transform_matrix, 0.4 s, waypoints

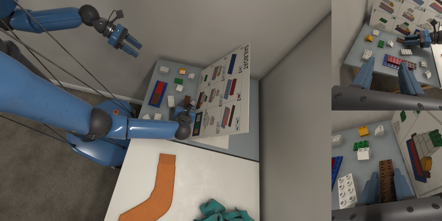R 568 -69 783, 31 78 -54, 93 -37 0, 31. L 341 147 950, 77 -30 -56, -29 -95 12, 50. Base. Camera 387 -413 1512, 9 40 -91, 99 -11 5
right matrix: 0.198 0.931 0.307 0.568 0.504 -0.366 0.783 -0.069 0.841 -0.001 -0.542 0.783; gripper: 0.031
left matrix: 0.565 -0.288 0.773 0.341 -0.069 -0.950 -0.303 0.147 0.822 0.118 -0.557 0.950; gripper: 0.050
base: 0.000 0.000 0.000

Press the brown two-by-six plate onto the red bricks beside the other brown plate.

right matrix: 0.203 0.927 0.314 0.514 0.505 -0.374 0.778 -0.025 0.839 0.001 -0.544 0.823; gripper: 0.000
left matrix: 0.565 -0.288 0.774 0.340 -0.069 -0.950 -0.303 0.147 0.822 0.118 -0.556 0.950
